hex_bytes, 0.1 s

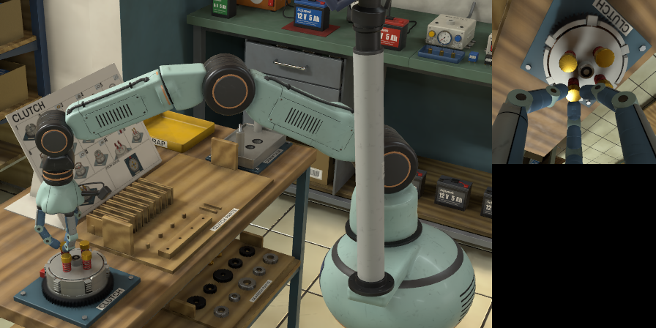R -353 934 1443, -1 100 0, -39 0 -92, 15, tips 0 -17 145, 13 9 145, -12 7 145. Base. Camera 1049, 1 46 89, 100 -3 0

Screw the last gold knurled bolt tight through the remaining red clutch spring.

8008008007F57F7AEBFEE8008027F27FD8027F380C7F27F3800800800
